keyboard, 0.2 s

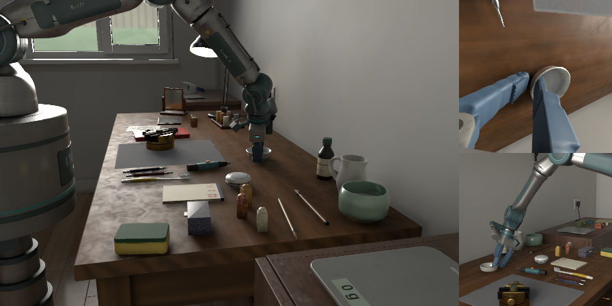R 96 353 1200, 6 90 42, 11 -43 90, 14. Camera 373, 0 28 96, 100 -1 0

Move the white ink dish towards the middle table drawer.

> r1 w1
